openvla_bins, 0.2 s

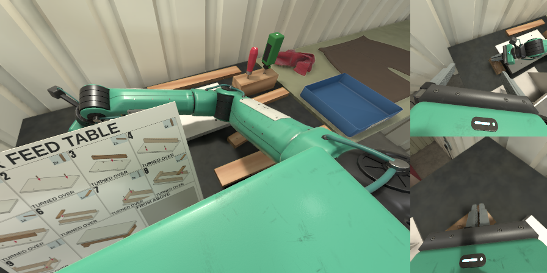R -418 -11 544, -68 35 64, 10 -82 57, 6. L -557 -29 254, 13 -16 98, 98 15 -11, 110. Base. Head -25 55. Camera 487, 0 -58 -82

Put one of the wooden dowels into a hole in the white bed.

128 126 125 128 128 128 0 128 128 128 128 128 128 255 128 128 128 128 128
